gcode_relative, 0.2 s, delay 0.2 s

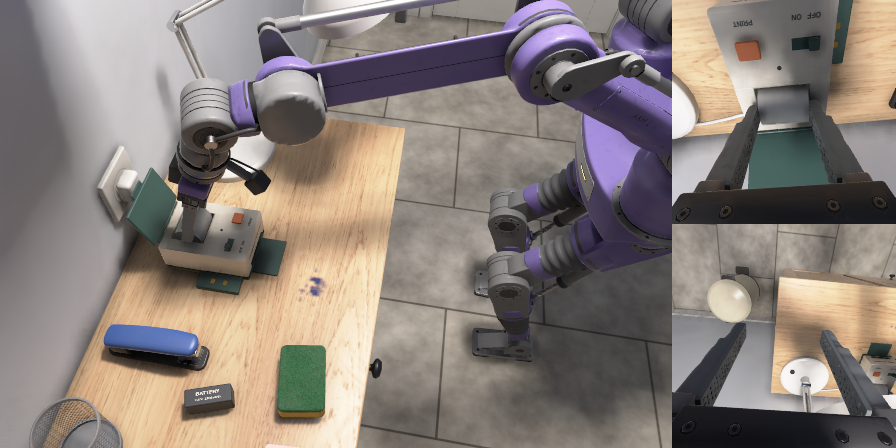R 409 66 292, 0 0 -100, 0 100 0, 80. L 681 390 83, 28 0 -96, 1 100 0, 51. Camera 373 865 805, 10 -57 -82, -98 -18 0

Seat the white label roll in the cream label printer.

T2 G91 G1 X0.0 Y0.0 Z0.0 A0.0 B0.0 C0.0 S66.0
